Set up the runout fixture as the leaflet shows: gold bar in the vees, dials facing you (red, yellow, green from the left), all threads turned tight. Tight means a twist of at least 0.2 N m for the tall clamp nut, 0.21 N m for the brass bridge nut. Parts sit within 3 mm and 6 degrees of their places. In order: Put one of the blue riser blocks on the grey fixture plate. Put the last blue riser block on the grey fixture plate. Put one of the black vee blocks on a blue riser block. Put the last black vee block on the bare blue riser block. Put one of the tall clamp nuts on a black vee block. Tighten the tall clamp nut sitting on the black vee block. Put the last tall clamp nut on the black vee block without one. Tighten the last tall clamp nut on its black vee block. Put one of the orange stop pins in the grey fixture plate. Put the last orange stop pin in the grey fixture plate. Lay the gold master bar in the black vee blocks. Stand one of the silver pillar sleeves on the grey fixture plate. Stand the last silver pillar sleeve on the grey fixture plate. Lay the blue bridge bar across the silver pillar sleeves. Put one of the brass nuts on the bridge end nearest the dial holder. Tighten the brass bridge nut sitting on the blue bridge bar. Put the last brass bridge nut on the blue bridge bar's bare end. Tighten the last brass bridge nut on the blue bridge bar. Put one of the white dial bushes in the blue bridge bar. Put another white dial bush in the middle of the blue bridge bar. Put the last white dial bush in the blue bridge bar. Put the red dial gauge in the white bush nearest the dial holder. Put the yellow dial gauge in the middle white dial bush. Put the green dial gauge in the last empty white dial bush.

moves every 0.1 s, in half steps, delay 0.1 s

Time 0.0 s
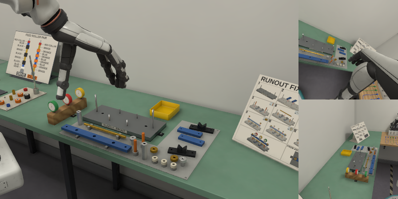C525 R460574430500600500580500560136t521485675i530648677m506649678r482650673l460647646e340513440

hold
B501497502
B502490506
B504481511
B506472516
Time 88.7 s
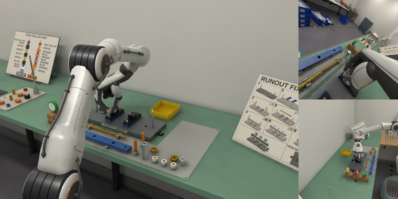C525 R456648539499600499402499520013t520549675i535586678m507582677r486558584l470558576e459562443

R500496496502532499500
R498496496502530499500r499501497l500501498
R498496496502530499500
R498496496502530499500t507533487r500502498
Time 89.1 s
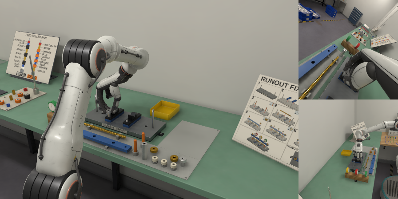C525 R456648539499600499408500540013t519549675i535585678m507582677r486559581l469559573e458556436

R498496496502530499500
R498496496502532499500
R499496498502532499500
R499496498502530499500t510533487l500500499
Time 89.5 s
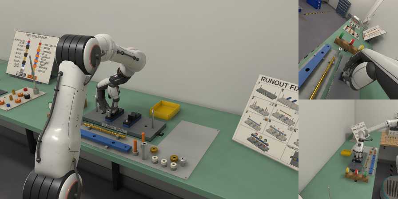C525 R456648539500600499422500562013t518549675i535585678m507582677r486560580l469559573e455552430

R499496498502524499500t505517495i497491497m500492497
Rt501500500i500501500m500499500l500500501
R501498497500504500500t501499500m500501500l500500501
R501498497t502499500i500502500
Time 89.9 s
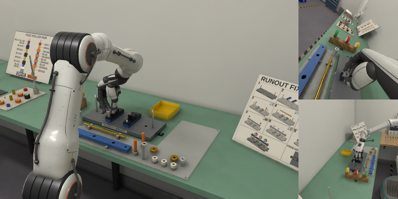C525 R455648539499600499431500572015t516547676i535585678m508583677r486560579l469559572e453549426

Rt502499500i500502500m500502500l501500500
Rt501499500i500503500m500503500
Rt503495500i500506500m500508500r500498505l501498503
Rt504494500i499504500m501510501l500499505
Rt503496500m501509501r500496506l501498507
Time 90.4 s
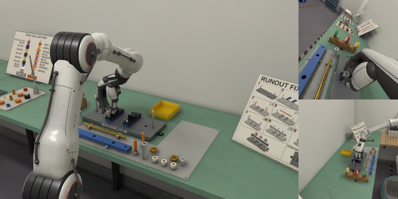C525 R455648539499600499431500572023t518544676i535590678m508587677r486560581l469559573e453549426

Rt501499501m501504501r500499508l501499504
R501498497500492500500m500499500
R501498497500478500500t501501500r500501505l500500502
R502498499502468499500m500498500r500500503
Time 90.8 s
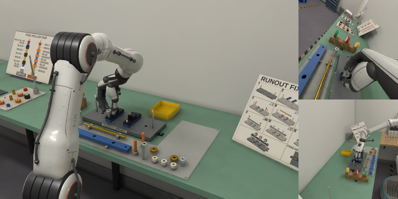C525 R455648539499600499429500571032t521540677i534592678m509595678r486557590l469557580e454549426

R501498497500466500500l500500502
R501498497498466501500l501500502
R502498499498464501500r500500501
R500500500498464501500l501499501
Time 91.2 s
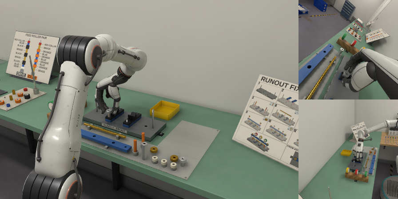C525 R456648539500600500414500551031t521541676i534592678m509593678r486557593l469557582e456553433

R499500498498466501500l500499501
R499498498498466501500l500499501
R502498499500464500500
R502500499500466500500
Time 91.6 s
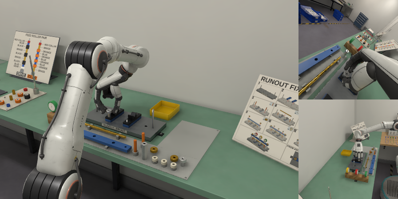C525 R455648539500600500403500525030t521541676i534592678m509593678r486557594l469556584e458559440

R499500498498466501500
R499498498498474501500
R499498498498488501500
hold
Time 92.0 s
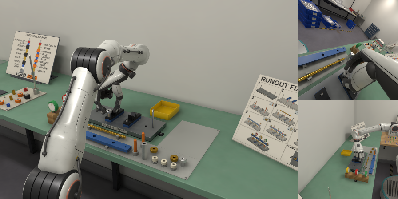C525 R456648539500600500400499501030t521541676i534592678m509593678r486557594l469555584e460565446

hold
Rt500503500i500496500m500495500
hold
Rt500503500i499496500m500495500
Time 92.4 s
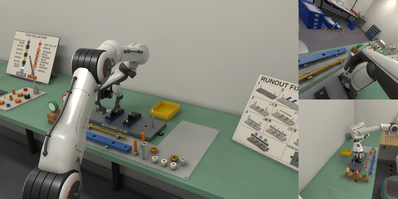C525 R455648539499600500400499500029t521541676i534591678m509592678r486557594l469555584e460565447

Rt500503500i499496500m500495500
Ri500496500m500495500
Rt500503501i500501500m500499500
Rt500505499i499497499m500497498r500500499
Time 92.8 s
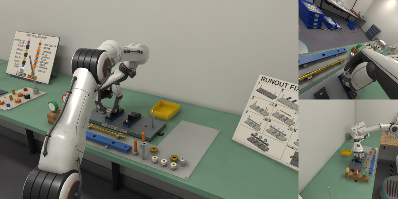C525 R455648539499600499400499500020t522545676i534587678m509585679r486557594l469555584e460565447

Rt502519494i498490497m500490495r500500496l501501497
Rt502524491i498487496m499487494l501501496
Rr500500496
R501498497500506500500t502524492i498486496m499487495r500500496l501501497
R501498497500518500500t502524492m500487495r500500496l501501497
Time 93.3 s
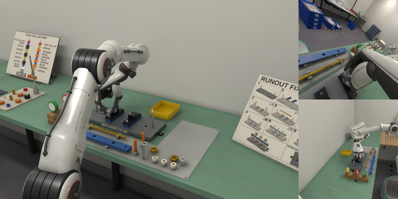C525 R455648539499600499400499500016t522548676i534586678m508584677r486557590l470556581e460565447

R501498497500528500500t503525491r500501496l501501497
R501498497502530499500t504527491i497485495m500487495r500501496l500501497
R500498496502530499500t505531489i496484494m499485494r499501496l500501497
R501498497502530499500r499501496l500501497
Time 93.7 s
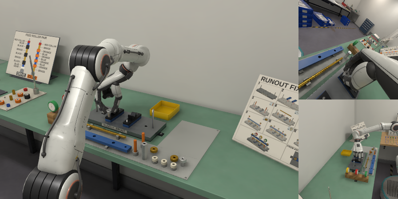C525 R455648539499600499402499518015t520548676i534585678m509583678r486558585l470558576e459561443

R501498497502530499500t508534486i496483493m499484492l500501497
R501498497502532499500r500502498
R501498497502532499500r500502498l500500499
R501496497502532499500t509534487
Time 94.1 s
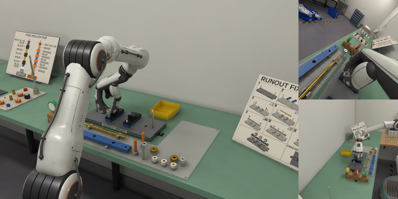C525 R455648539499600499408500540014t518548676i534585678m508583677r486559581l469559573e458556436

R501496497502526499500
R501496497502518499500
R501496497502512499500t511534486i496482493r499501499
R501498497502510499500
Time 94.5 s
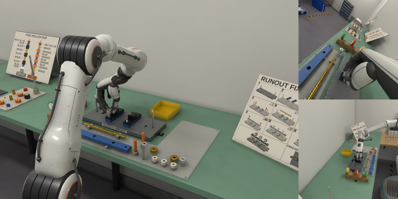C525 R455648539499600499417500556014t517548676i534585678m508583677r486560580l469559572e456552431

R501496497502512499500
R501496497500512500500
R500498500500510500500
R499496498499510498500t513534486
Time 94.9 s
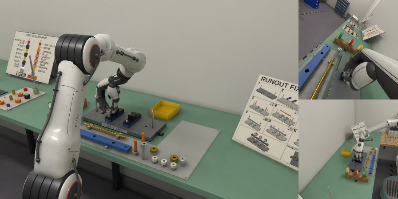C525 R455648539499600499422500562014t517548675i534585678m508583677r485561579l469559572e455551429

R501496497501512497500
R501498497502512499500
R501496497500512500500
R501498497500512500500
